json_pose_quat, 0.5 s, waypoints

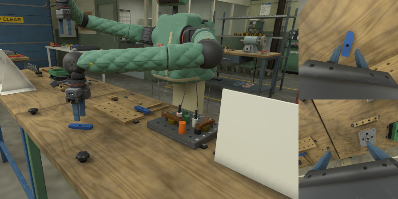R 736 -230 362, 0 0 -100, 0 -100 0, 110. L 905 305 52, 1 -1 -100, -73 -68 0, 42. Base. Camera 1211 1095 382, -61 -73 -31, -77 64 1
{"right": {"position": [0.736, -0.230, 0.362], "rotation": [0.001, 1.000, 0.000, -0.001], "gripper": 0.110}, "left": {"position": [0.905, 0.305, 0.052], "rotation": [0.002, 0.917, -0.399, 0.004], "gripper": 0.042}, "base": [0.000, 0.000, 0.000]}

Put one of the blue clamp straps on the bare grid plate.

{"right": {"position": [0.737, -0.229, 0.362], "rotation": [0.001, 1.000, 0.000, 0.000]}, "left": {"position": [0.908, 0.305, 0.016], "gripper": 0.035}}
